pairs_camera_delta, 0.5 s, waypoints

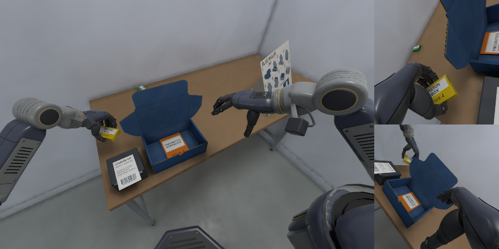R 134 -8 445, -21 54 82, -78 -60 19, 96, tips 15 -12 123, 21 105 125, 4 106 125, -13 107 121, -28 105 102. L -314 33 576, 0 67 74, -26 72 -65, 47, tips 15 -15 124, 21 -77 125, 4 -77 125, -12 -77 121, -27 -73 110. Base. Head -8 48. Camera 1379, 0 -67 -74

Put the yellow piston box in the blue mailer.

R: position x=+0 y=+0 z=+0 thumb thumb_x=+0 thumb_y=+1 thumb_z=+1 index index_x=+0 index_y=+1 index_z=+0 middle middle_x=+0 middle_y=+0 middle_z=+0 ring ring_x=+0 ring_y=+0 ring_z=+0 little little_x=+0 little_y=+0 little_z=+0 | L: position x=+43 y=+60 z=-81 rotation rx=+0.3 ry=+9.3 rz=+10.4 grip=-14 thumb thumb_x=+0 thumb_y=-14 thumb_z=-2 index index_x=+0 index_y=+7 index_z=-1 middle middle_x=+0 middle_y=+5 middle_z=-1 ring ring_x=+0 ring_y=+1 ring_z=+0 little little_x=+0 little_y=+0 little_z=+0 | base forward=+0 left=+0 turn_left=+0.0 | head pan=+0.1 tilt=+0.0
